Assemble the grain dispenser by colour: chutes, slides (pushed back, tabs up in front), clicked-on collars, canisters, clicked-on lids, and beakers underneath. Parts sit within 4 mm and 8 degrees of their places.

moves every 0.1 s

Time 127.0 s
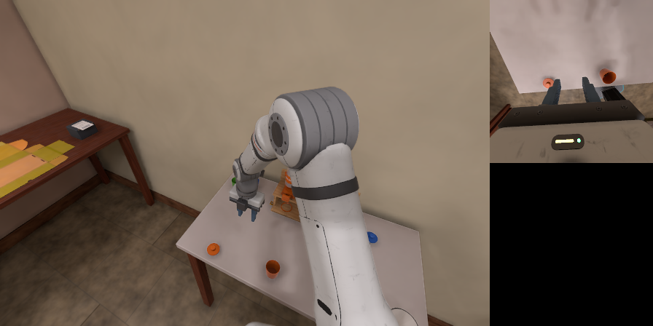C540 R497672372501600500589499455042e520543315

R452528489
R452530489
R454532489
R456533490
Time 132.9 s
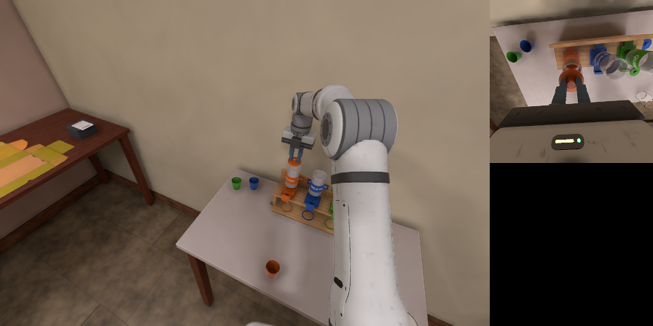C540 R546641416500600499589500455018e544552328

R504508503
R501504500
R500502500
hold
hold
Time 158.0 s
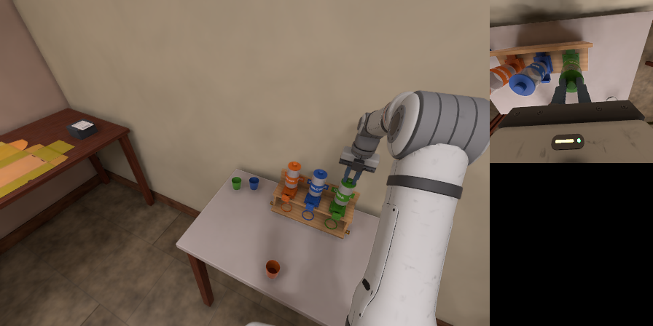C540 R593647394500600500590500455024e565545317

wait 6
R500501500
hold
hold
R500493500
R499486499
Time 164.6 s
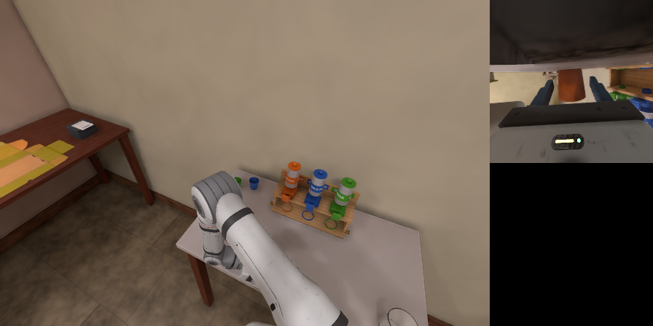C540 R526710342593534489511500599070e483599334

R500500500
hold
hold
R500499500
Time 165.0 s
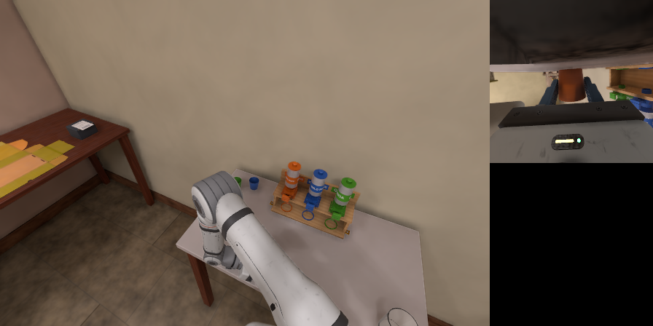C540 R526710342593534489511500599049e483599334

R500494500
R500487501500499500497
R502481505500496500500
R503480511500493500500
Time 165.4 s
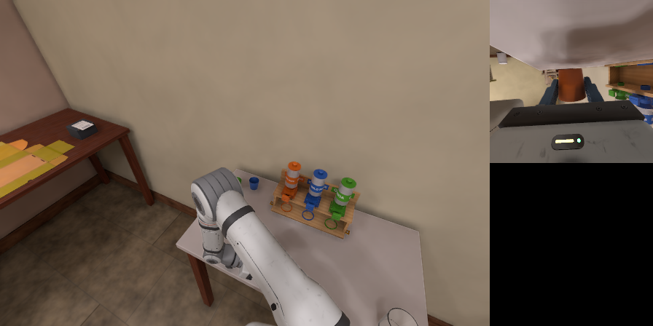C540 R526706343594534491509500600049e483595333

R505483520500488500500
R506488527500484500500
R507492530500481500500
R507495531500480499500
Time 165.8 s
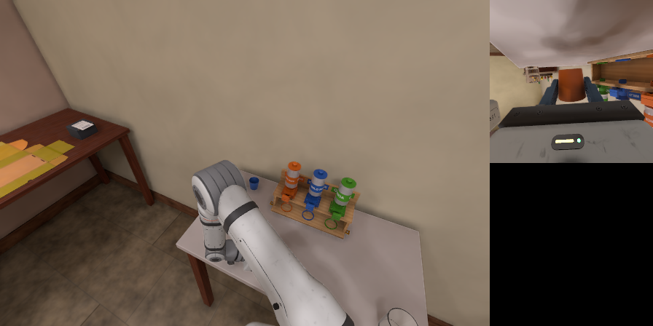C540 R528700352593534510489500599049e485590332

R507497532500480499500
R507499532500480500500
R507500532500480500500
R506501532500480500500
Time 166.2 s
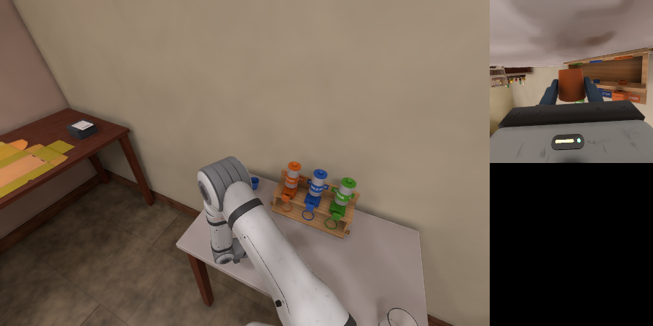C540 R531699366587533536462500593049e488588334

R506503532500480500500
R506503532500480500500
R506503532500480500500
R506503533501480500500
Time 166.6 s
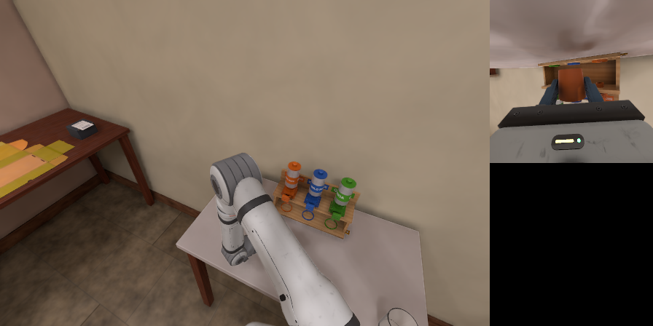C540 R534700379574533558438500579049e494589338

R506504535501480500500
R507505535500480500500
R508504536500481500500
R508504534500482500500
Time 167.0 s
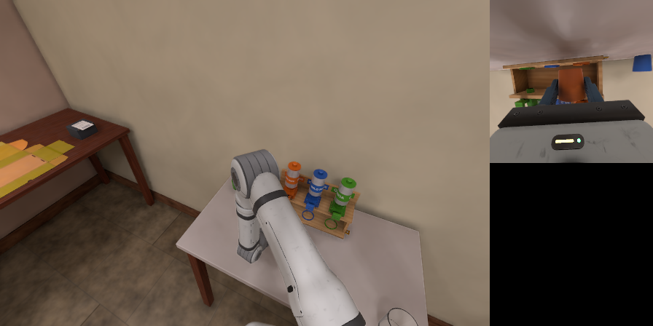C540 R536702393556533576419500559049e506591344

R508504530500486500500
R507503523500491500500
R505501514
R503500508500498501500
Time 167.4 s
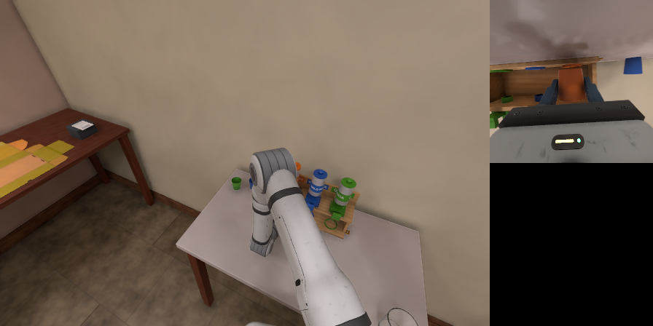C540 R539703402545533583412500548049e515592348

hold
hold
hold
R503500506
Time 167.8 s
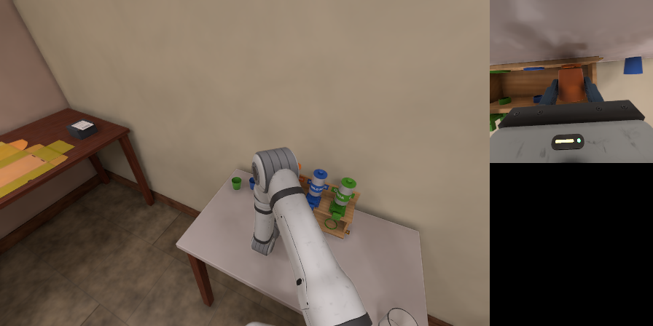C540 R539703404544533584412500547049e516592348

R506500512
R510501519
R512501522
R513501525
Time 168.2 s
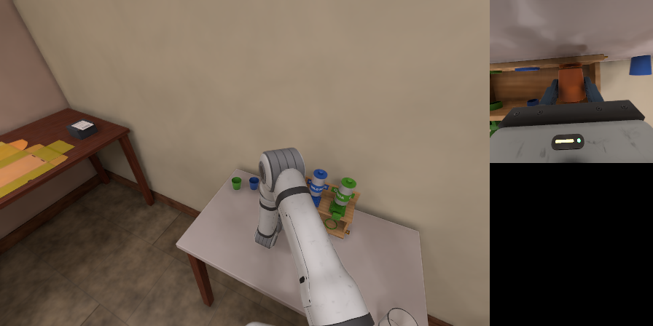C540 R544704412544533583412500547049e520593349

R513501524
R510500520
R508501514
R505503509
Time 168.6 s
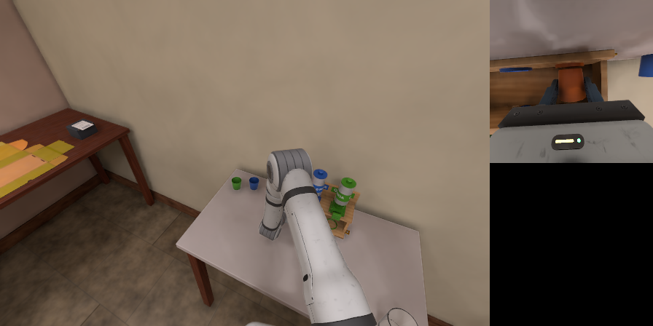C540 R548704419544533583412500547049e525594351

R503505505
R501506502
R501505501
R500504500
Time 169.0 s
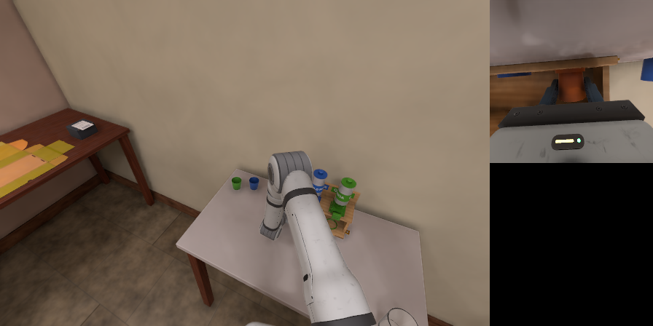C540 R548706420544533584412500547049e526597351

hold
hold
R500501499500500500514
hold
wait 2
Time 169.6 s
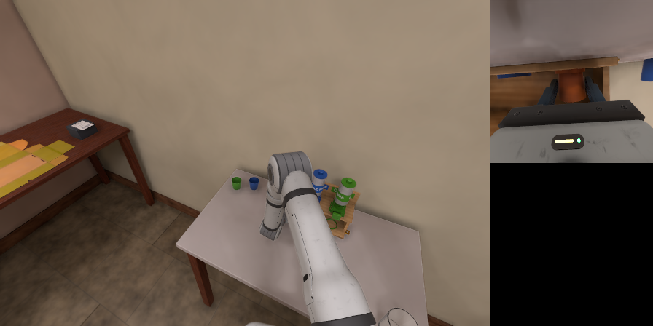C540 R548707420544532584412500547058e526597351

hold
hold
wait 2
R496499494
R492498486
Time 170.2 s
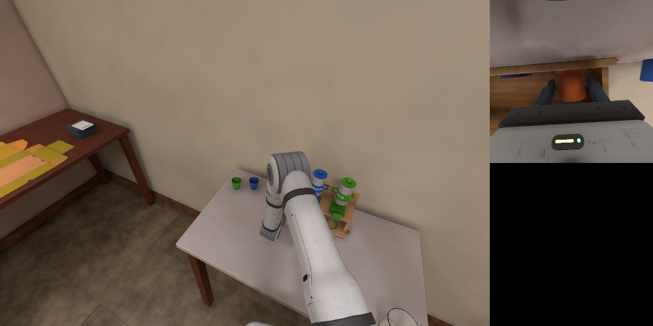C540 R547707419544533584412500547063e525597351

R487496476
R483495469500500500509
R476494467500498500500
R469493471500497500500
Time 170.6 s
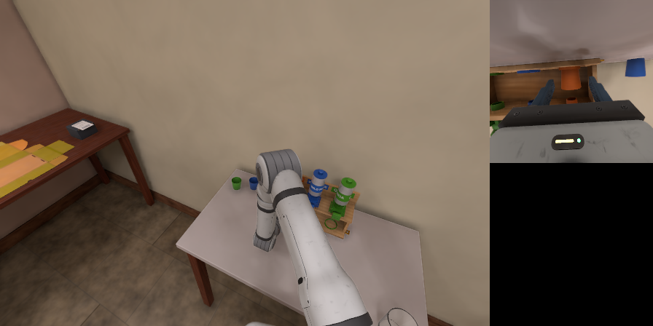C540 R539705407543533584411500545072e518594349

R459492486500493500500
R451491504500489500500
R450491523499486500500
R453492536499485500500
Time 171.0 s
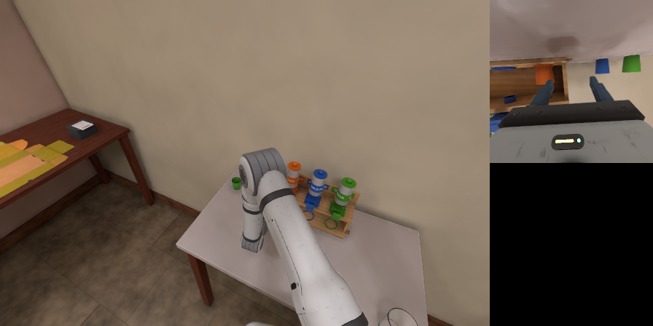C540 R520701410529533590405500531072e509590345

R460494545499486500500
R466496549499487501500
R476500551499489501500
R486502549500491500500
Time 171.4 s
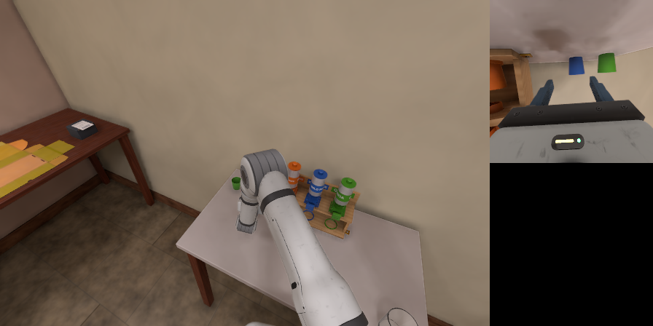C540 R508700429514534593401500515072e509592346

R495504540500495500500
R500504529500497500500
R502503516
R502502509
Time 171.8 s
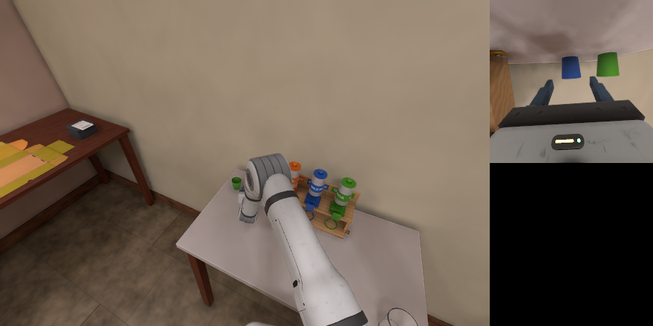C540 R507701440511534593401500511072e513597348

hold
hold
hold
hold
R501502505
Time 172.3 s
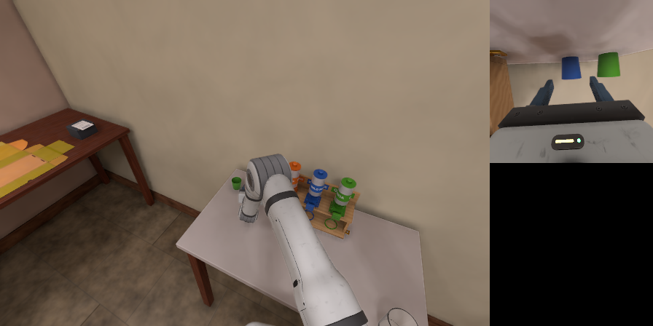C540 R507702440511534593401500511072e513598349

R502505511
R503510519
R503512525
R503513526
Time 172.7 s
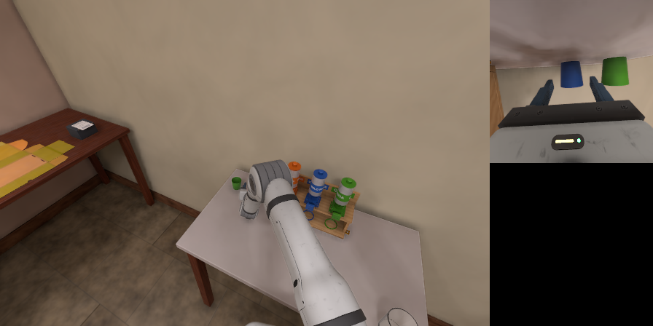C540 R508706449511534593401500511072e515604350

R503511524
R503508518
R502505512
R501503506
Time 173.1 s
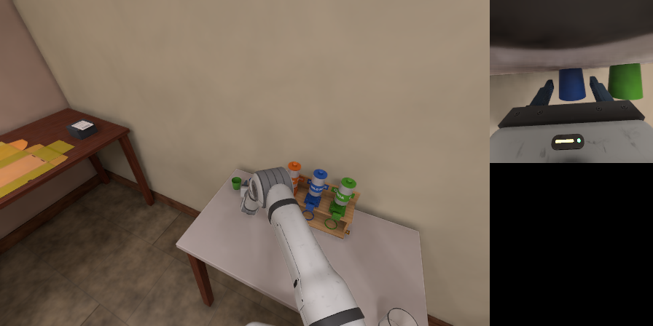C540 R509709455511534593401500511072e516611352

hold
hold
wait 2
R499499500500500500475
hold
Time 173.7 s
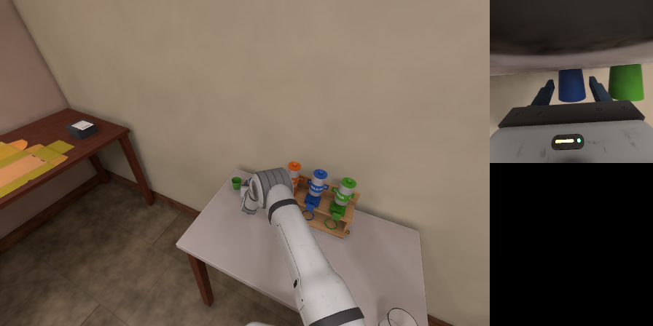C540 R509709456511534593401500511065e516612352

hold
hold
hold
hold
R501499499
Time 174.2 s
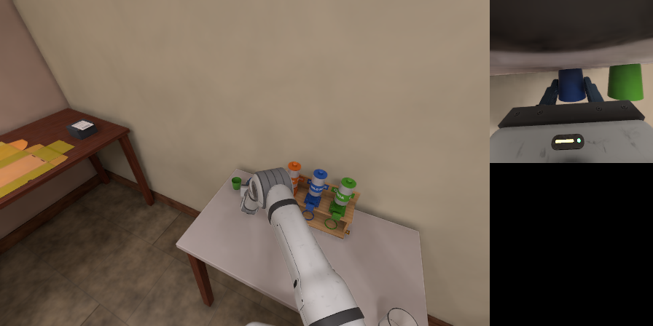C540 R509709456511534593401500511049e516612352

R501494499
R500488499
R498485494
R498486485500501500500
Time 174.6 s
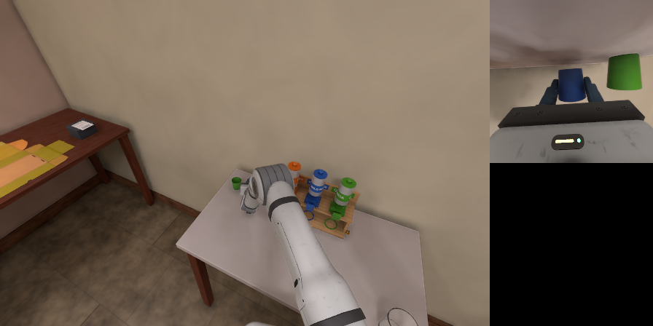C540 R509705454511534593401500511049e516608351

R501486470500503500500
R504486457500504500500
R508489449500505500500
R512492446500506500500
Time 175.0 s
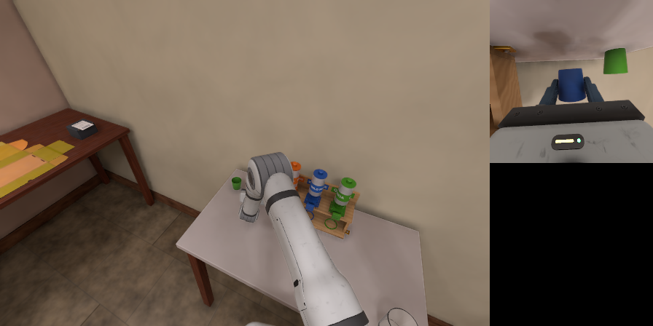C540 R511700437516534593401500517049e513596348

R516496445500507500500
R518497445500508500500
R520499445500508500500
R522500446500509500500
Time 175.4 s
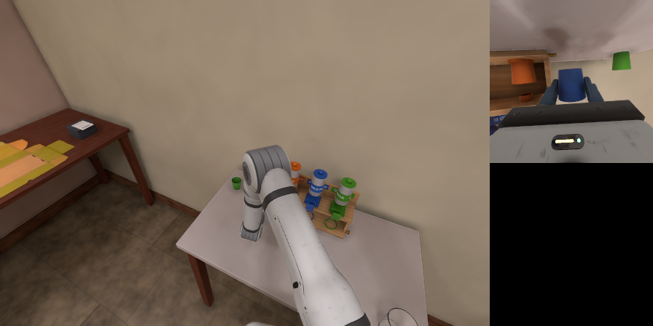C540 R518699415525534590404500527049e511588345

R525501447500509500500
R527502447500509500500
R530503449500509499500
R533504451500509499500
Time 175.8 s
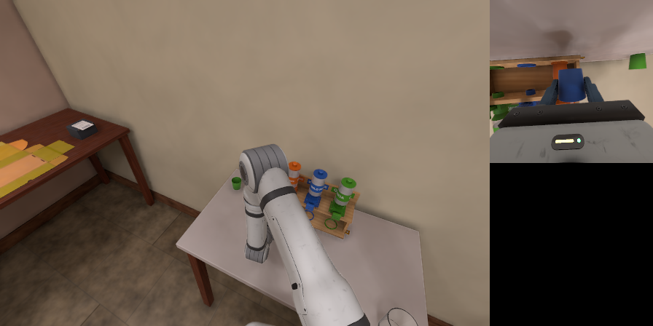C540 R530700394536534587408500538049e509587344

R537505456500510500500
R543506462501510500500
R547506476500509500500
R548506492500508500500
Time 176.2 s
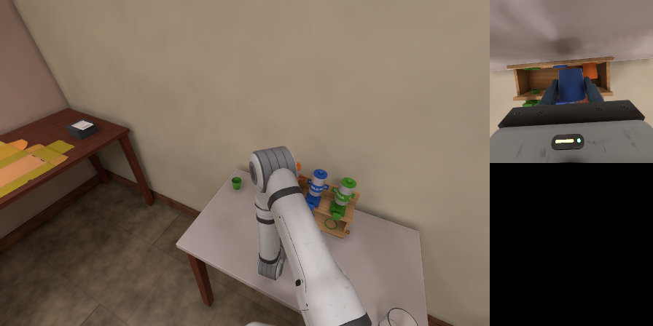C540 R547702381546534582413500549049e515590347

R544505512500507500500
R537504524
R526502527500502500500
R516501521
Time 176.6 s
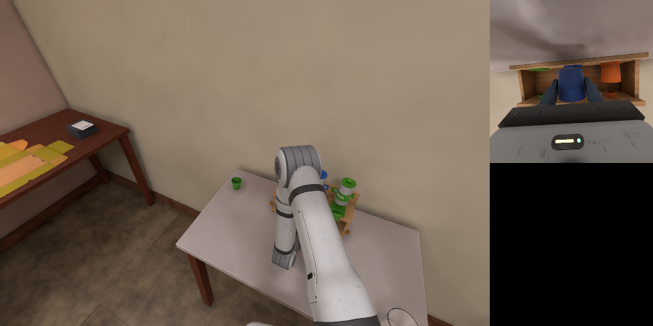C540 R561704390551534579416500554049e530591350

R507500513
R503499507
R502499503
hold
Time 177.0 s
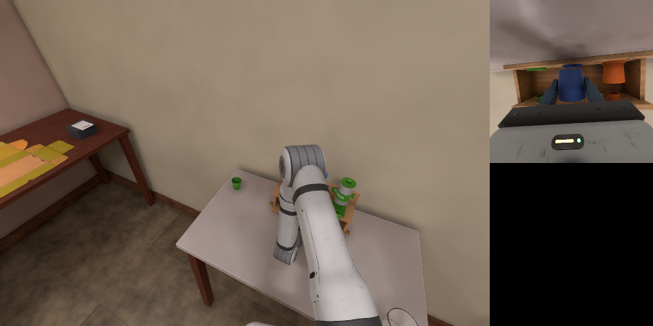C540 R562704393551534579416500554049e533591351

hold
hold
R503500505
R506501511
R511501518
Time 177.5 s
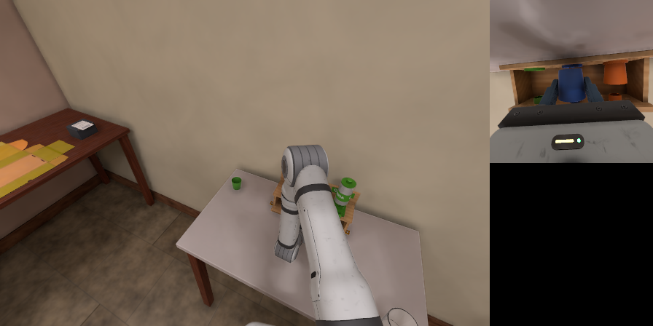C540 R564704396551534579416500554049e534591351

R513501522
R515500525
R514501524
R511501519
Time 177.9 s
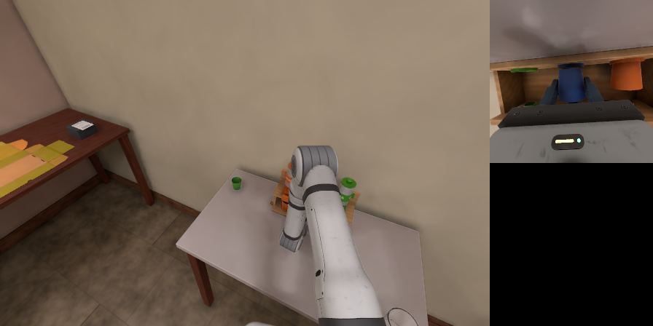C540 R570704405551534579416500554049e540592351

R508501513
R505502509
R504504506
R501506503
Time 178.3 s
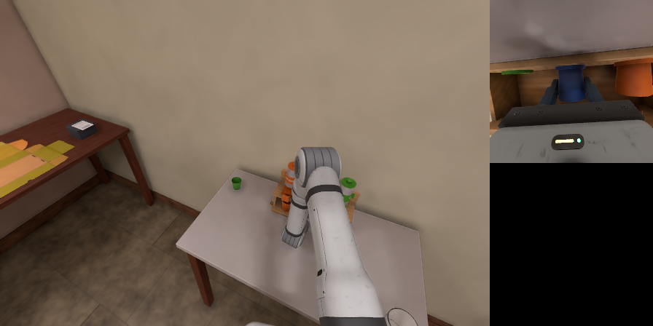C540 R571705409551534579416500554049e542593352

R500506501
hold
R500501499
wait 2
R500501499500501500514
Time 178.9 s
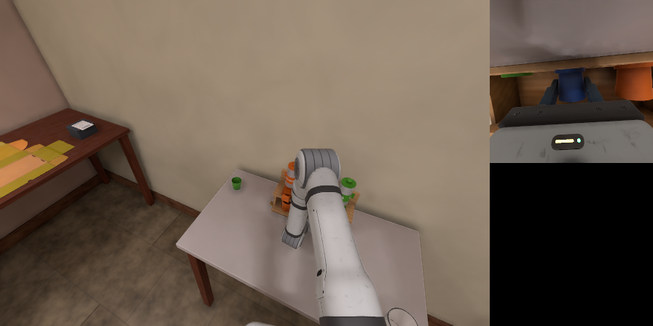C540 R572707409551534579416500554049e542595352

hold
hold
hold
hold
hold
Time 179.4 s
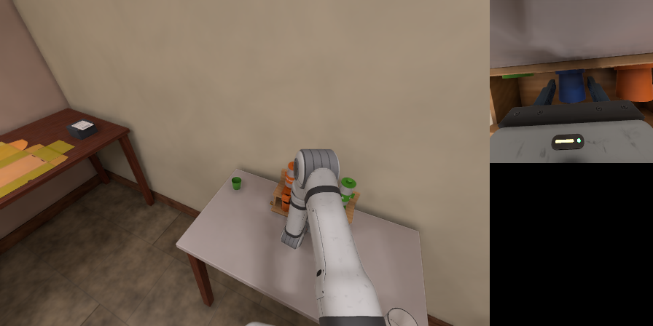C540 R572707409551534579416500555063e542595352

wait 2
R496499494
R492498487
R486496478
R482495473
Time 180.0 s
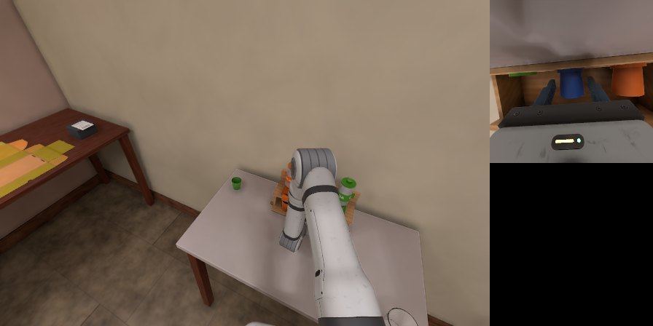C540 R569706404551534579416500555063e539594352

R478496476
R475496484500500500509
R466495497
R456495507500501500500
